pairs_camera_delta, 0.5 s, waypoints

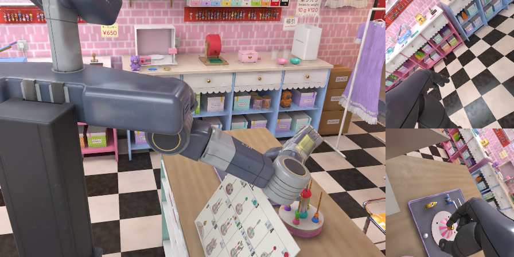R 289 170 1228, 9 83 55, -70 -34 63, 14, tips 15 26 125, 15 67 126, 6 43 74, -10 40 66, -21 39 59. L -566 -11 1271, -2 90 44, 21 43 -88, 96, tips 15 12 123, 21 -106 124, 4 -106 125, -13 -107 122, -28 -104 102. Base. Camera 858, 3 -90 -44

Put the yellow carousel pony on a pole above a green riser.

R: position x=-51 y=+25 z=+45 rotation rx=+9.6 ry=-26.4 rz=-18.9 grip=+1 thumb thumb_x=+0 thumb_y=+0 thumb_z=+0 index index_x=+0 index_y=+0 index_z=+0 middle middle_x=+0 middle_y=+0 middle_z=-1 little little_x=-1 little_y=+0 little_z=+0 | L: position x=+0 y=+0 z=+0 | base forward=+0 left=+0 turn_left=+0.0
